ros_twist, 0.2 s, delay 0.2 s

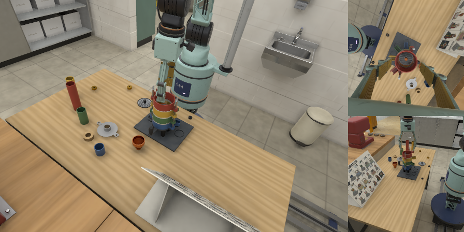R 560 124 273, 1 0 -100, 95 31 1, 107. Base. Camera 1131 468 774, -64 -32 -70, -54 84 11

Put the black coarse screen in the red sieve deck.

twist: {linear: {x: -0.002, y: -0.001, z: -0.001}, angular: {x: 0.00, y: 0.00, z: 0.00}}
gripper: {position: 0.107}
cmd_vel: {linear: {x: 0.000, y: 0.000}, angular: {z: 0.00}}
